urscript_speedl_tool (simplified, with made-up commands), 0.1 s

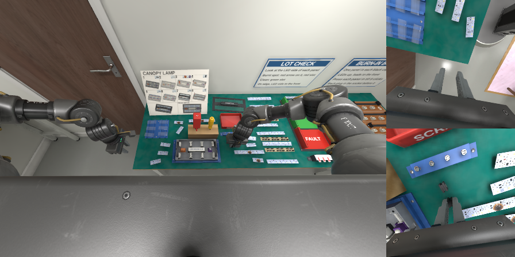R 247 764 298, 0 100 0, 100 0 -6, 11. L -350 641 234, 0 100 1, 1 1 -100, 28. Base. Camera 783, 0 88 48, 100 0 0

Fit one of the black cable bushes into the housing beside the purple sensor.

right: speedl(in_tool([-0.008, -0.013, -0.139, 0.00, 0.00, 0.00]), a=5)
right: rq_move(239)
left: speedl(in_tool([0.000, 0.000, 0.000, 0.00, 0.00, 0.00]), a=5)
left: rq_move(190)
set_base([0.000, 0.000, 0.00])
